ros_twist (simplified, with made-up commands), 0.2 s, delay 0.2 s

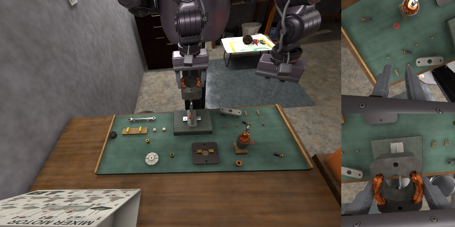R 398 -23 247, 0 -1 -100, 3 -100 1, 72. L 451 230 229, 0 -1 -100, -47 -88 1, 22. Base. Camera 879 -22 623, -66 -13 -74, -6 99 -13

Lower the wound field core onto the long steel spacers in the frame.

right_twist: {linear: {x: 0.000, y: 0.000, z: 0.000}, angular: {x: 0.00, y: 0.00, z: 0.00}}
right_gripper: {position: 0.063}
left_twist: {linear: {x: 0.000, y: 0.000, z: 0.000}, angular: {x: 0.00, y: 0.00, z: 0.00}}
left_gripper: {position: 0.022}
cmd_vel: {linear: {x: 0.000, y: 0.000}, angular: {z: 0.00}}
